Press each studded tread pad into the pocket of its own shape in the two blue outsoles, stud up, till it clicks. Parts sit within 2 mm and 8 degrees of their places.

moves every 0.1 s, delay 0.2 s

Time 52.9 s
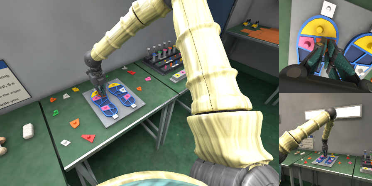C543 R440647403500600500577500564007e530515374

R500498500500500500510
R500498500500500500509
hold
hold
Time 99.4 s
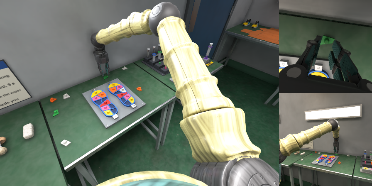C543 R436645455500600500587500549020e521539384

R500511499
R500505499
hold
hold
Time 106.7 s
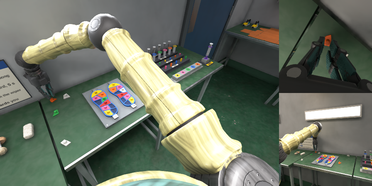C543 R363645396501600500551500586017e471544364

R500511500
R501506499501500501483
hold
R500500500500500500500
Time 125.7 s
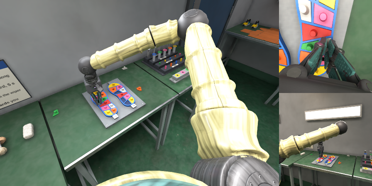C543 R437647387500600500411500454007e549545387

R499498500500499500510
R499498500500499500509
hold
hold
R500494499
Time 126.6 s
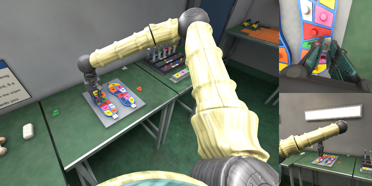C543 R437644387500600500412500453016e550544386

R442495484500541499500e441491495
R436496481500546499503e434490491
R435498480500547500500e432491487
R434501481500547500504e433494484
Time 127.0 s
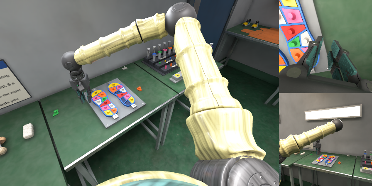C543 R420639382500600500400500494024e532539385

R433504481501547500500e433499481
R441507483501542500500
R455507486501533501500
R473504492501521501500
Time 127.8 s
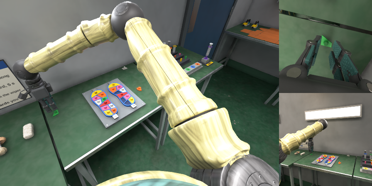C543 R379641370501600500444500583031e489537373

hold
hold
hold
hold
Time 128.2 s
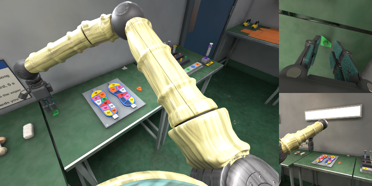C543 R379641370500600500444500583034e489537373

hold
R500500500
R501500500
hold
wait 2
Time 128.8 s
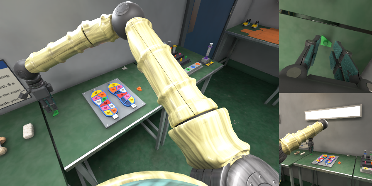C543 R379642370500600500444500583034e489537373

R500512501500500500483e498508502
R501523502e497515504
R501525502e496514503
R500519501e496511502
R500511500
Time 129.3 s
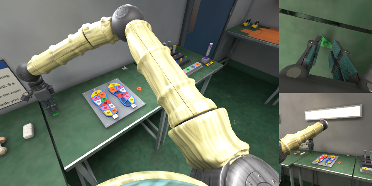C543 R379646371500600500444500583018e489540374

R500506499500500500483
hold
hold
hold
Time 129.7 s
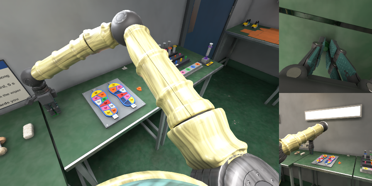C543 R379652371500600500444500583009e488544374

R500498500
R502484501
R506469503500498500500
R520467508500490500500e526484506
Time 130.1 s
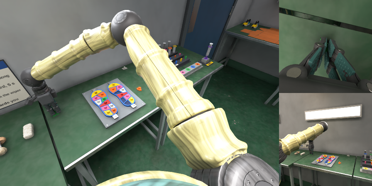C543 R379652371500600500444500583007e488543374

R535475514500480500500e540491513
R550487523500471500500e554497518
R560492528499465500500e562500519
R564496528499462500500e565504518
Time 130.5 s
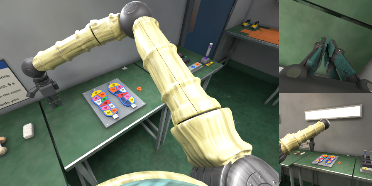C543 R387640375500600500432499573007e499537377

R564497527500462500500e565506514
R564499528500461500500e565509511
R564500528500461499500e565510507
R564501528500462499500e563511504
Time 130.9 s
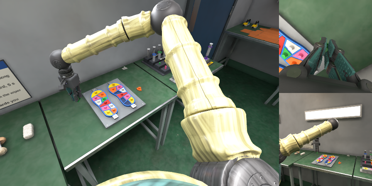C543 R413638386499600500404499528007e526538384

R564503528500463500500e563511500
R563504528500462500500e563512497
R561505526500463500500e558515495
R550505521500470499500e547512494
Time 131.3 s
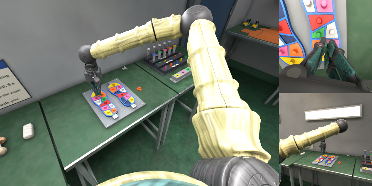C543 R441638398499600500404499472007e554542386

R536505515500478499500e531509495
R518503508500488499500
hold
hold
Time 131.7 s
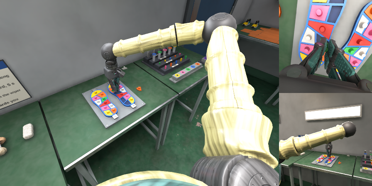C543 R462640407499600500426499433007e575548383

hold
hold
hold
R499509500
R499517500
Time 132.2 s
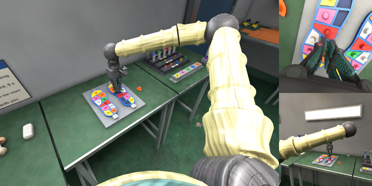C543 R464641408500600500428500430007e576548383

R499516500500498500500
R500510500
R500507499501501500500
R500507499501504500500
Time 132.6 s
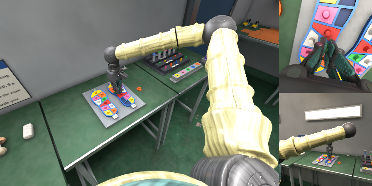C543 R464646408500600500429500430007e575550384

R500512500e499509502
R500517500499499500500e498512503
R500518500e499508502
R500517500
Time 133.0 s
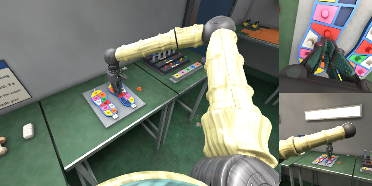C543 R464647409500600501427501432007e574551385

R501508500
R501501500
R500499500
hold
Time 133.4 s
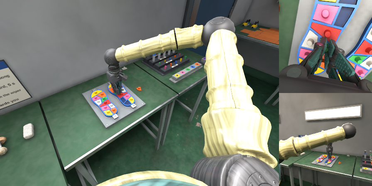C543 R464648409500600501428500431007e574551385

hold
R500499500500500500510
R500499500500500500509
hold
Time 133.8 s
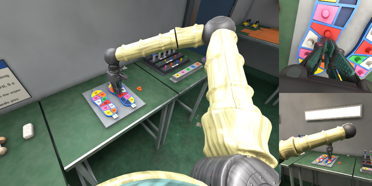C543 R464647408500600500428500431007e575550384

hold
R499493499
R500482499
R500479509500506500503e503495498
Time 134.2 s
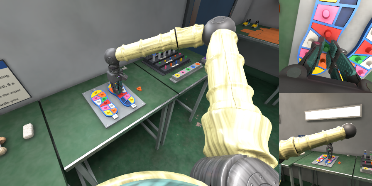C543 R464647408500600500428500431016e575550384

R502485526500517500500e500499500
R503493546500529500505e494501502
R504495560501537501500e489500503
R505496566501541501503e485501504
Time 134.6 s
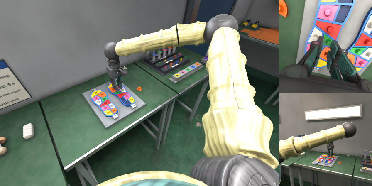C543 R464640413500600500421500439019e575549384

R505497567501543501500e481503505
R505500568501544501503e476505506
R505502569501544501500e471507507
R504503568501543501503e466510508
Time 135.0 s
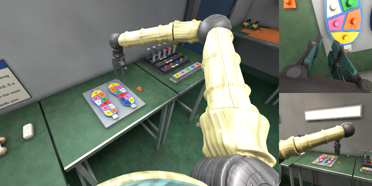C543 R466639440499600501400499493026e569549385

R504505568501543501500e461514508
R504506560501538501500e462516507
R503506548501531501500e466516505
R502505530502520501500e479512503
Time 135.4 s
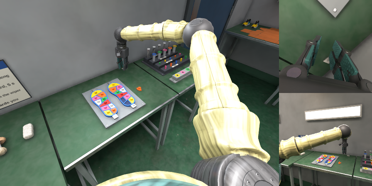C543 R469640470498600501416497554032e555554388

R500502512502508500500
hold
hold
hold
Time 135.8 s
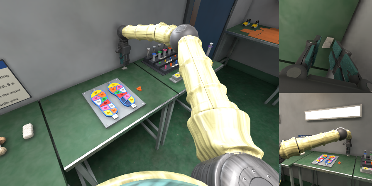C543 R470642484497600503437496578032e544559390

hold
R498511504500500500485
R497522507
R497526505
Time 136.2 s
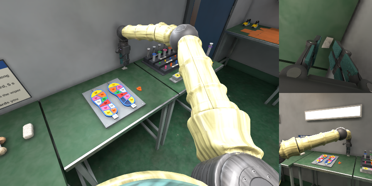C543 R470642484497600503437496577032e545559390

R498519502
R500511500
R500504499501500500483
hold
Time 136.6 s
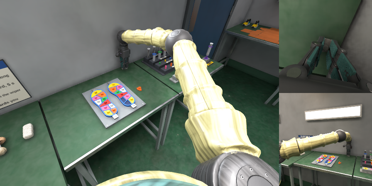C543 R469651486497600503437496577017e540564390

hold
hold
R500500499
R500486498
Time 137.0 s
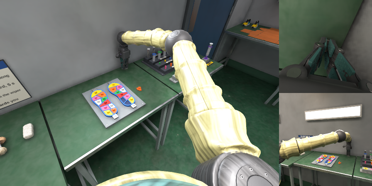C543 R469652486497600504437495577007e540565391

R500470493500502500500e511483498
R500465480499508500500e521476496
R501472465499515500500e531472494
R503483451499521499500e537470492
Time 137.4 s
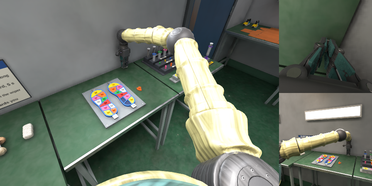C543 R469646485497600504438495578007e543561390

R504491443498526499500e538472490
R504495438498528499500e535473489
R503497438498528499500e531477489
R503498437498528499500e527480489
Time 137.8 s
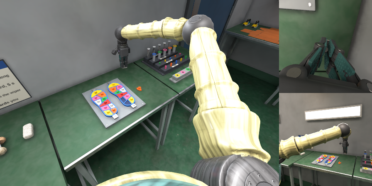C543 R470638466498600505463495593007e558548387

R503499438498528499500e523481489
R503500438499528499500e520481489
R503501438499529499500e517483490
R503502438499529499500e514483490
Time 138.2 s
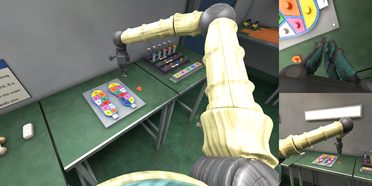C543 R471637440500600504503496600007e570539382

R503503438499528499500e511485491
R504504438499528499500e508486492
R503505440499527499500e505486493
R502505451500523500500e502489495
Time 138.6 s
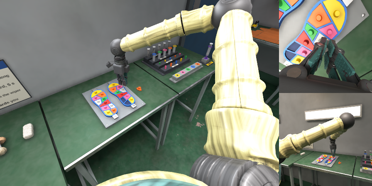C543 R473638414502600504543496590007e576532378

R502504464500517500500e500494497
R501503482499509499500e499497499
R500502494e498499500
hold
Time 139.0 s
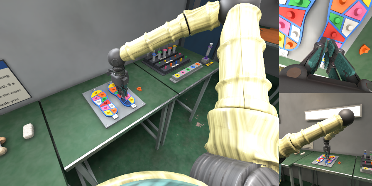C543 R474640393503600504570495571007e578527376

hold
hold
hold
hold
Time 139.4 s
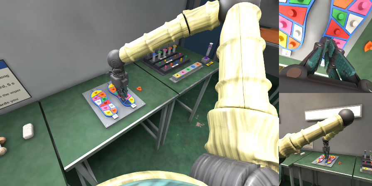C543 R474640391503600503572496569007e577527375

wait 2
R499508500
R499517500
R499516500500499500500
R499510500500498500500
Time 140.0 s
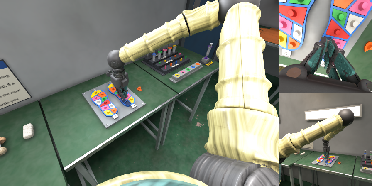C543 R474642391503600503572496569007e576527376

R500506499501501501500
R500507499501504501500
R500511500500502500500e498508504
R500516500499499500500
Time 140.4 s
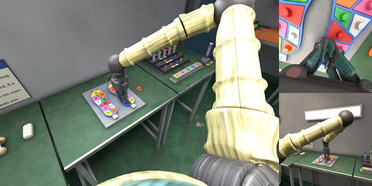C543 R474647391503600503572496569007e574528377

R500517500
R500515500
R500507500500499499500
R500500500
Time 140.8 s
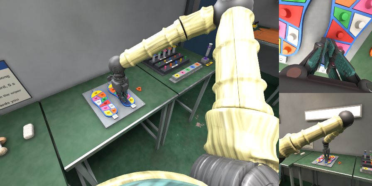C543 R473648392502600503573496568007e574530378

R500498500
hold
hold
R499498500500499499510
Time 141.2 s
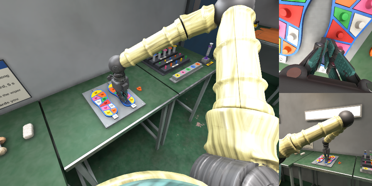C543 R474647391503600503573496569007e575529377

R499498500500499499509
R499498500500500500500
R500499499500500500500
R500494499
R500483499
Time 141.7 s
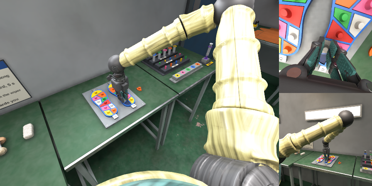C543 R474647392503600503572496569016e575529377

R504480506500501500505e513498495
R514485517
R525493530499502501510
R532496540498503502500e531513494
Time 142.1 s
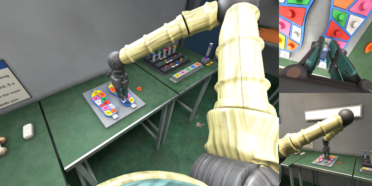C543 R475641392503600503572496569016e578527376

R536499544499504502505e532516494
R537503544499503501500e528517495
R532506539499503501500e520515497
R524507531e514512498
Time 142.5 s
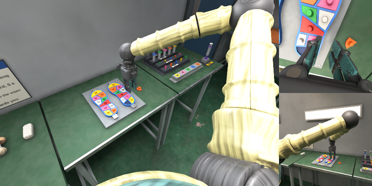C543 R487639408501600501575499566032e590532373

R515505519500501500500
R506502507
R500500501501501500503
hold
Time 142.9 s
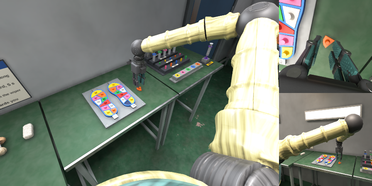C543 R498642421500600499577501564031e597537372

hold
hold
hold
R500511499500500499483
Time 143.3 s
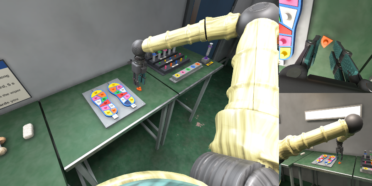C543 R499642422500600500578500563034e597537372

R500522500
R499524501500500500500
R499519501
R500511499e499507503
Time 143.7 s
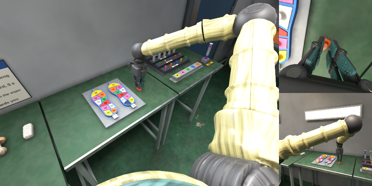C543 R499648422500600500578500563017e595538373

R500505499500500500483
hold
hold
hold
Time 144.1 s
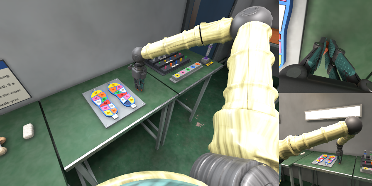C543 R499652422500600500578500563009e594541375

R499499499
R499485498
R497469494500499500500
R491465482500494500500e507488492
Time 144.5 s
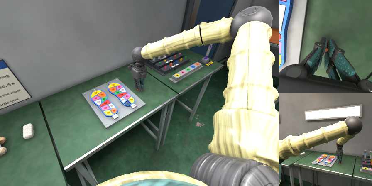C543 R499652422500600499578500563007e594541374

R486473469500488500500e504490494
R480485458500483500500e499491497
R476493450500480500500e493491500
R475499446500479500500e488491502
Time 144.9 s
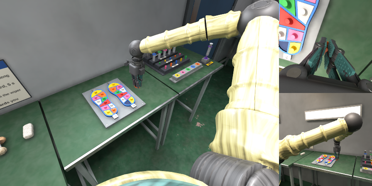C543 R494639413500600500570500572007e597536371

R475502447499479500500e485493504
R480505457499483500500e485496505
R486507469499488500500e487498505
R492504483499493500500e493500503
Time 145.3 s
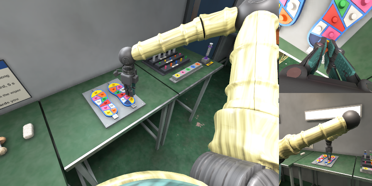C543 R484639391500600501545499589007e593532372

R497502494e499500501
hold
hold
R499509500
